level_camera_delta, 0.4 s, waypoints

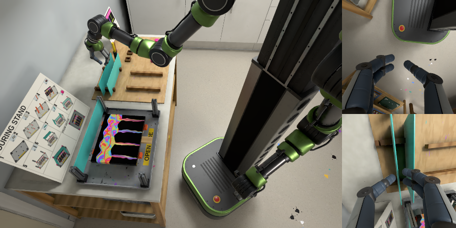R -401 803 932, 12 99 -1, 99 -12 -9, 14, tips 0 -16 145, 12 15 147, -12 15 146. L 318 1075 280, -4 100 -2, 86 5 52, 20, tips 0 19 145, 12 -18 146, -12 -18 146. Base. Camera 1748, -2 82 58, 100 2 0

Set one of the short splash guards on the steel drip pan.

R500522498500500500499t500499500i500500500m500500500 L500500500500500500501t500500501i500500501m500500501 B500500500
